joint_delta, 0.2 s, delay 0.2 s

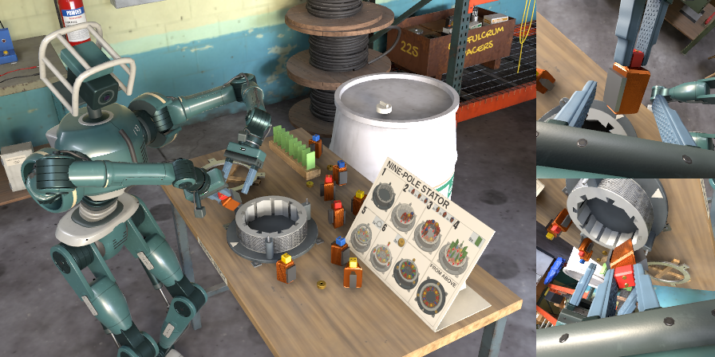R joints 127 26 -123 101 -23 36 -93, 441 39 232, 0 70 -71, -76 -47 -46, 22. L joints 104 54 -96 107 130 -59 -45, 441 98 228, 0 -71 -71, -100 0 0, 71. Torso joints 381. Base. Camera 1310 -1026 1130, -47 71 -53, 85 53 -5

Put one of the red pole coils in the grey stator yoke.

R500503502501502499499479 L523551501485534438460469 B500500500
